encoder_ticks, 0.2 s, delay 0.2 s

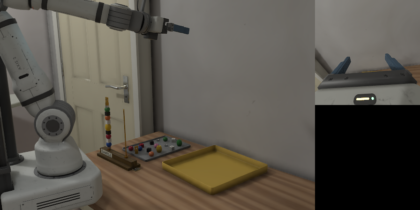R joints 21 -28 133 92 29 81, 475 -40 561, 96 16 -22, 17 -99 0, 106. Torso joints 511. Base. Camera -158 -1109 614, 45 86 -24, 88 -47 -3
2283,1734,3563,3089,2382,2969,106,511,0,0,2048

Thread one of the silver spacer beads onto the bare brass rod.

2292,1804,3598,3057,2508,2892,52,511,1,0,2048
